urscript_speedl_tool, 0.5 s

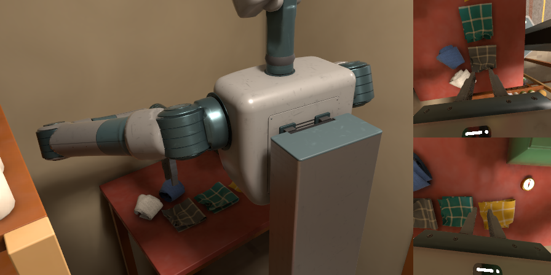R 35 877 1259, 5 100 -1, 91 -4 41, 31. L -188 798 1083, 3 100 -5, 56 -6 -83, 40. Base. Camera 980, -4 50 86, 100 7 0

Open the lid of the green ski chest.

speedl(in_tool([-0.004, -0.003, -0.003, 0.00, 0.00, 0.00]), a=5) # right
rq_move(193) # right
speedl(in_tool([-0.004, 0.004, -0.001, 0.00, 0.00, 0.00]), a=5) # left
rq_move(175) # left
set_base([0.037, -0.013, -0.088])
